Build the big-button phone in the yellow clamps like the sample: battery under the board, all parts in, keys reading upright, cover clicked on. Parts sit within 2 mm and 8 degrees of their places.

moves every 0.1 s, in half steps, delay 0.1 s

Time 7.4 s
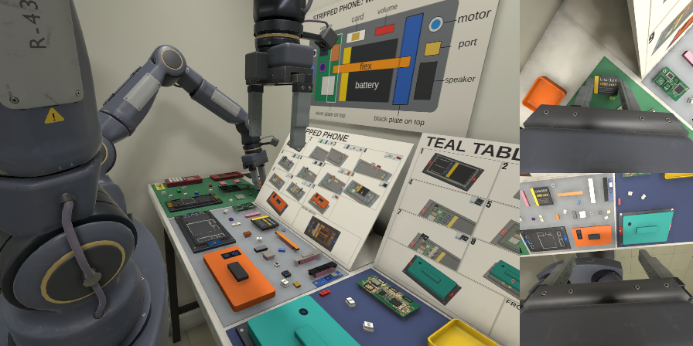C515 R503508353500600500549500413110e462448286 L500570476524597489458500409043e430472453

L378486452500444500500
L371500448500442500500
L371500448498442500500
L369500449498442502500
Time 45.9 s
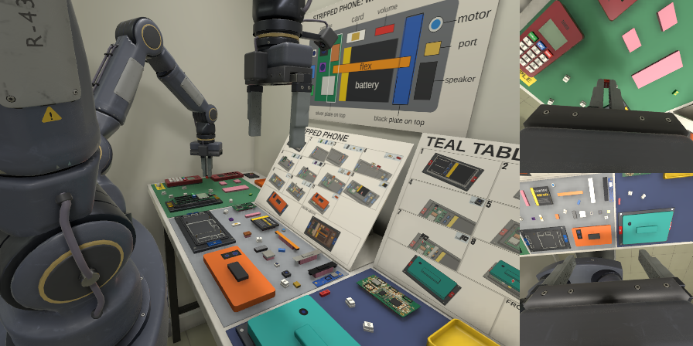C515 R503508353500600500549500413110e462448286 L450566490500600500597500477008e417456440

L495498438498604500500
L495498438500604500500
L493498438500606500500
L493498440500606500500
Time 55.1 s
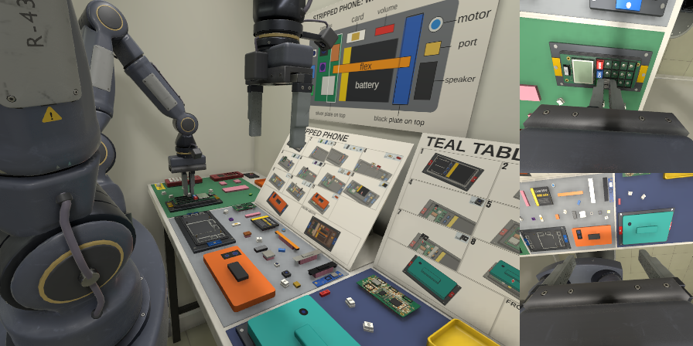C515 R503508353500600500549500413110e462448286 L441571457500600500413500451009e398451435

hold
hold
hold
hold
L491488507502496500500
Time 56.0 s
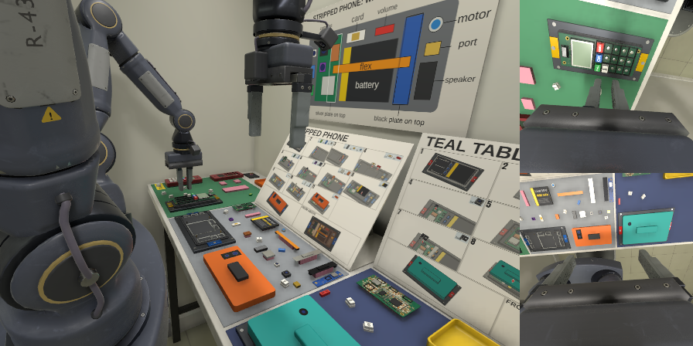C515 R503508353500600500549500413110e462448286 L435569463496600505419500442018e395450433

L403498594522450520500
L400498597520448522500
L401498592516448525500
L405498586514450525500
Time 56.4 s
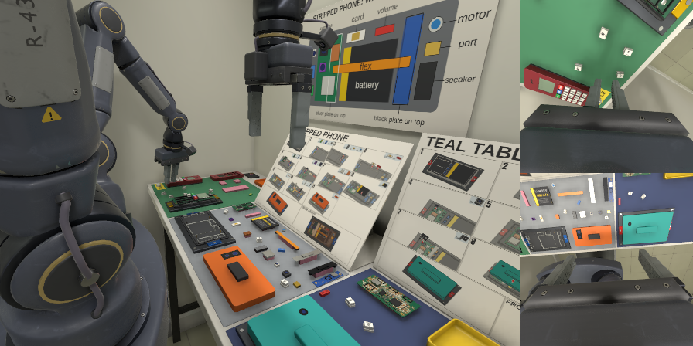C515 R503508353500600500549500413110e462448286 L416569482479597514444500417018e396451435

L412502578512454523500
L438514555509468517500e541524535
L466522531505484510500
L489516509502494504500
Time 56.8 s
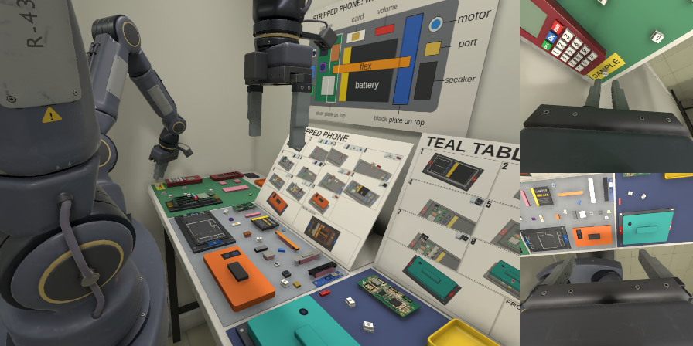C515 R503508353500600500549500413110e462448286 L400571496462592512469500405018e402455443

L494504500
hold
hold
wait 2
L502508498
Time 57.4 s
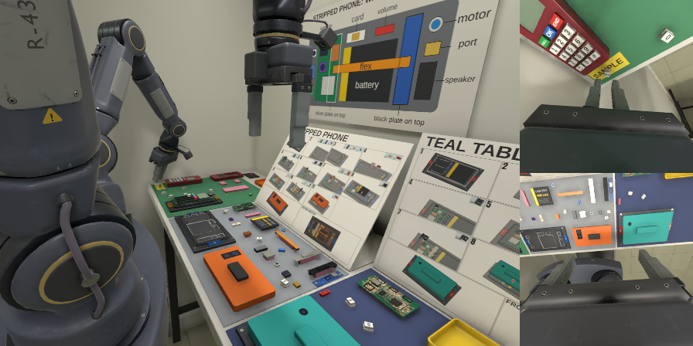C515 R503508353500600500549500413110e462448286 L399572497461592512471500404018e405457444

L502516498
L500520498
L500518498
L500512498
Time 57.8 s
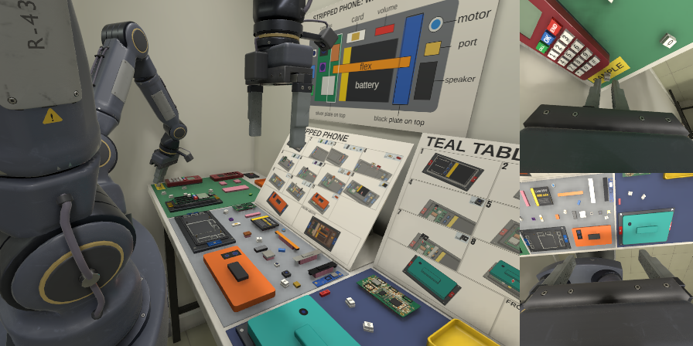C515 R503508353500600500549500413110e462448286 L400575497461591512471500404018e407459447

hold
hold
L498498500500500500490
hold
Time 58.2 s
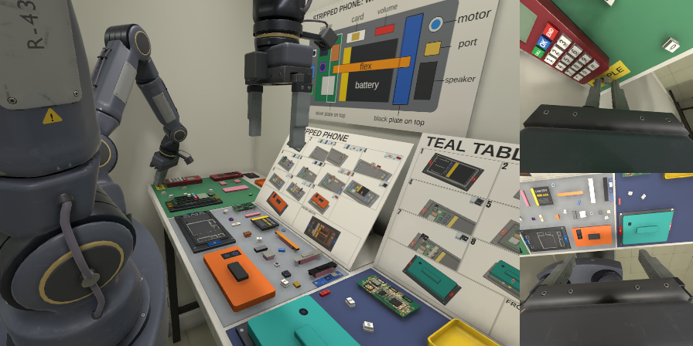C515 R503508353500600500549500413110e462448286 L400576497461591512471500404018e407459447

L500498498
hold
hold
hold
L500476498500498500497
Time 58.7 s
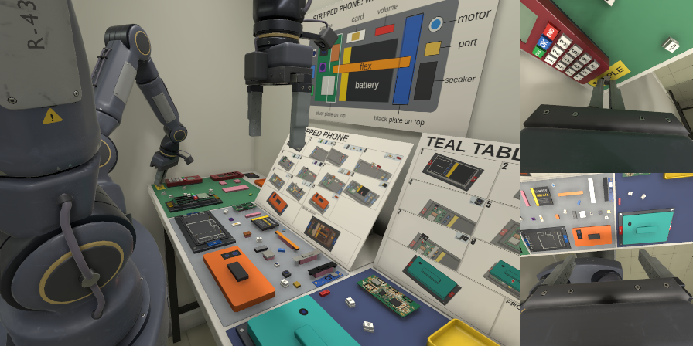C515 R503508353500600500549500413110e462448286 L400576497461591512471500404009e407459447

L503454492500490500500
L520442470500460500500
L540448447500428500500
L557466431500404500500
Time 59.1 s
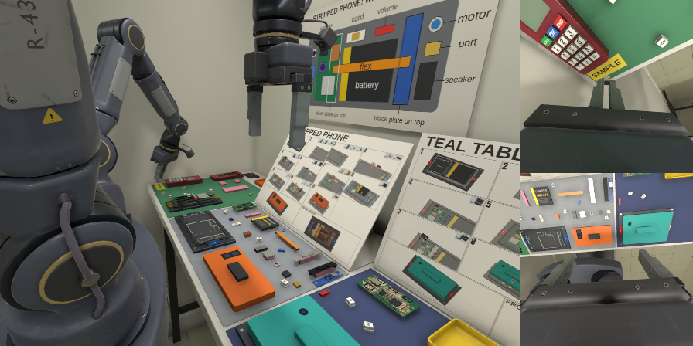C515 R503508353500600500549500413110e462448286 L401569495460591507481500402008e405456443

L562486425500394500500
L564498422498390500500
L568500420498386500500
L568500424500390500500
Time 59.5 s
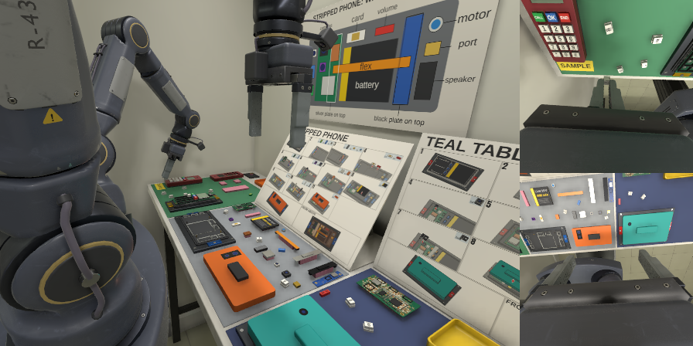C515 R503508353500600500549500413110e462448286 L416565478467592476559500419008e409456442

L570500426500390500500
L572498428498388500500
L572500430498388498500
L571502434500392498500
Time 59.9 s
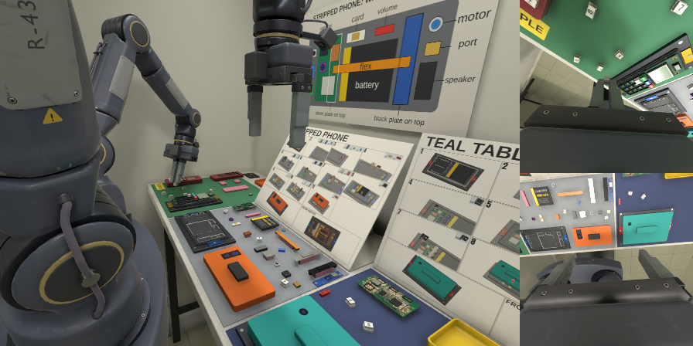C515 R503508353500600500549500413110e462448286 L429565466489591461597501474008e409455440

L565504440500400500500
L547510456500424500500
L528516474500452498500
L513514487500478498500
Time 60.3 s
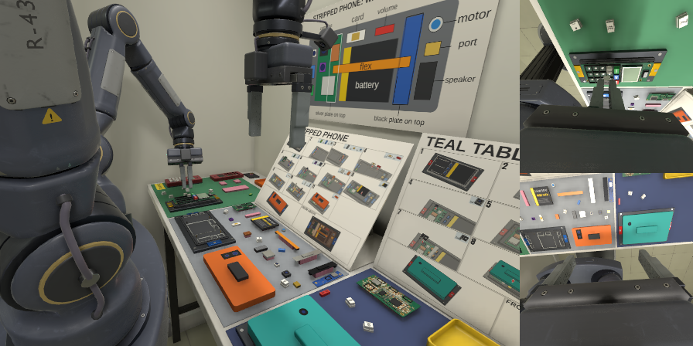C515 R503508353500600500549500413110e462448286 L441566454515592463592501539008e405452435

hold
L500500500500500500500
L498498500
hold
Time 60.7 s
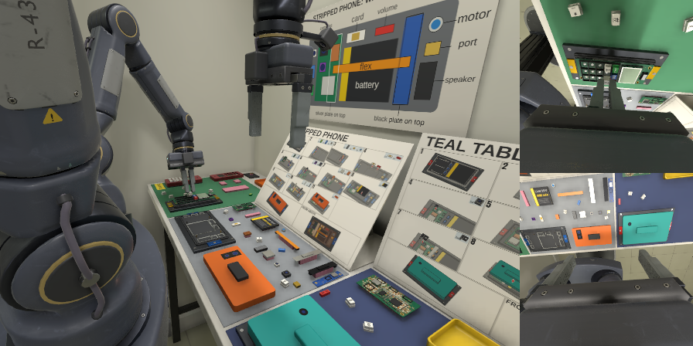C515 R503508353500600500549500413110e462448286 L443568453520591464588500548008e405452435

hold
L498508498
L498516500
L498514500
hold
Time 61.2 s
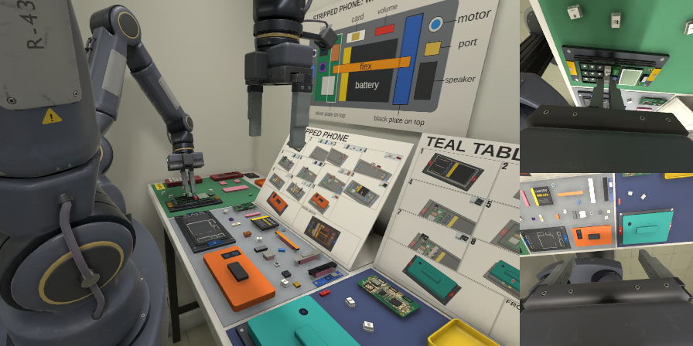C515 R503508353500600500549500413110e462448286 L443570453519591464588500548008e406452436

hold
hold
L500498498500498500506
hold
hold
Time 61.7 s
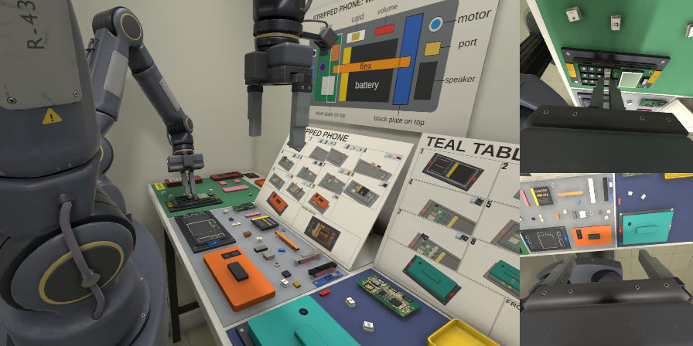C515 R503508353500600500549500413110e462448286 L443570453520591464587500549008e407453437

hold
hold
hold
L502480496502502500500
L509464489502504500505
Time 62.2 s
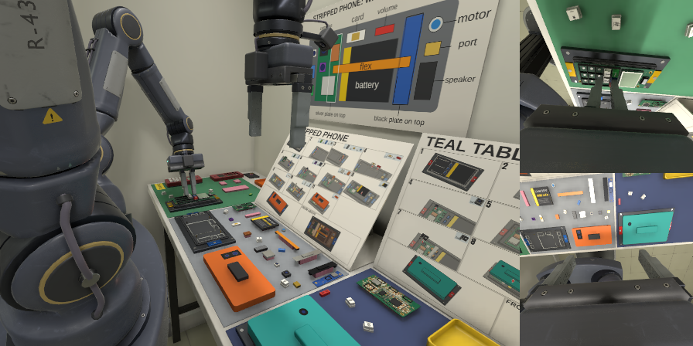C515 R503508353500600500549500413110e462448286 L443570453520591464587500549014e406453437

L535468461506508503500
L564484430513512507500
L585496409517518509500
L588500404519518506500
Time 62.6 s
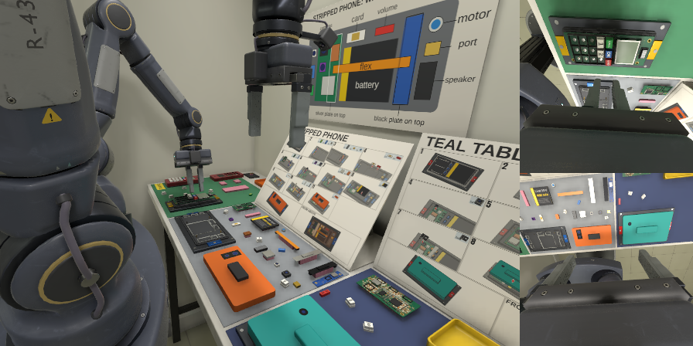C515 R503508353500600500549500413110e462448286 L453565444514594469590500543019e404450431

L590500402519520506500
L592498402519520506500
L592498404518520504500e583500437
L592500404518518504500e584504427
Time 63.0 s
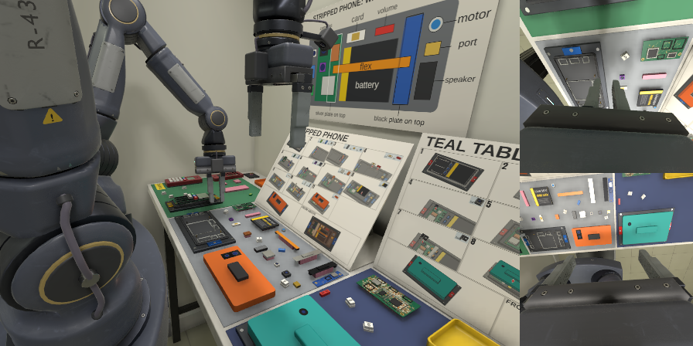C515 R503508353500600500549500413110e462448286 L474565422505598482596501528019e421449421

L591500406518518503500
L591502406518518503500
L587510411518518503500
L576520421516516501500
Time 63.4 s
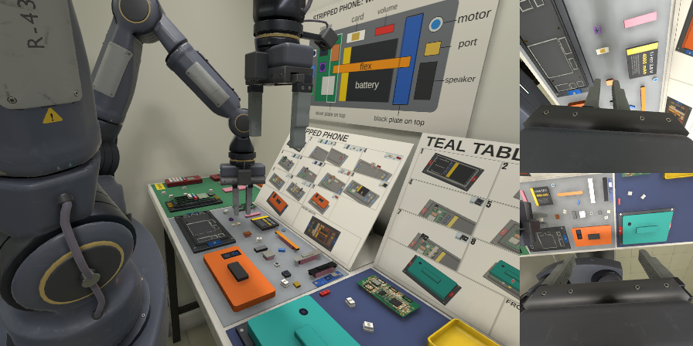C515 R503508353500600500549500413110e462448286 L493566403500600495599501515019e437453404

L548532450510512499500
L520536480
L504524498
L498508502500500500500
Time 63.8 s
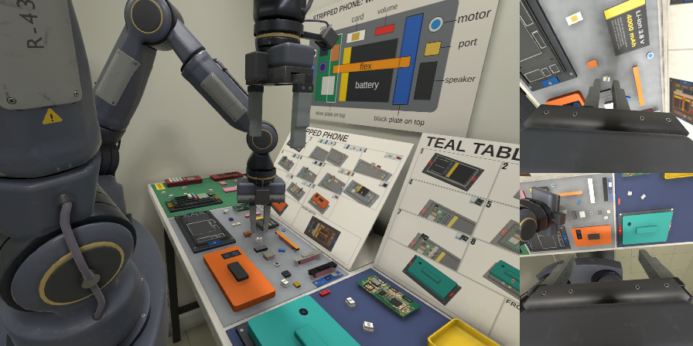C515 R504508352500600500549500413110e462448286 L500572396500600500599500510019e445457397

hold
hold
L498498500
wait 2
L498508500500498498500
L498518500
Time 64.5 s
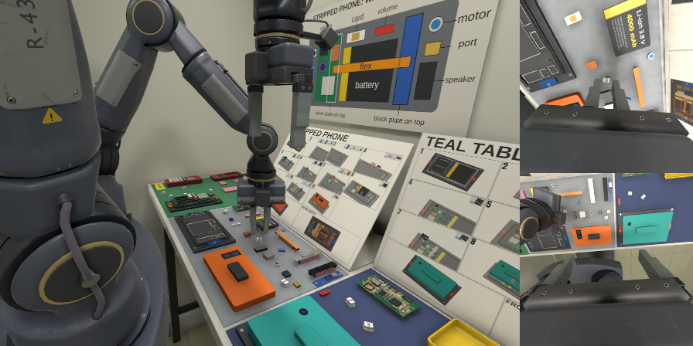C515 R504508353500600500549500413110e462448286 L500573396500600500599500510019e446458397

L498522500500498500500
L498518500
hold
L498502500
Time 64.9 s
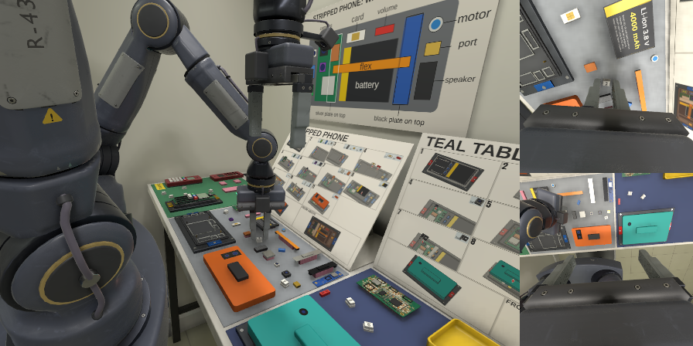C515 R504508353500600500549500413110e462448286 L500577396500600500599500511019e448459396

hold
L498500500500500500490
hold
hold
hold
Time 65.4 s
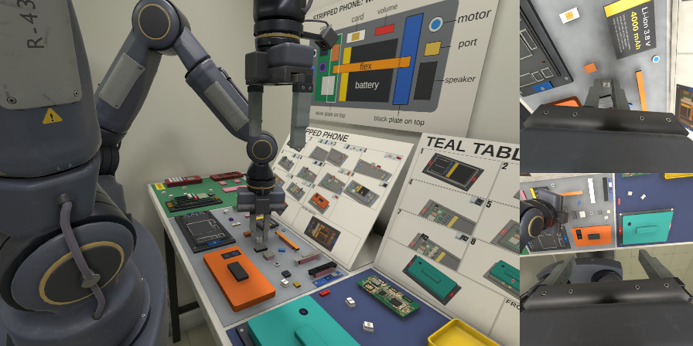C515 R504508353500600500549500413110e462448286 L500577396500600500599500511015e448459396

L498498500
hold
L498498500500500500497
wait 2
L498480500
L494458504500502500500
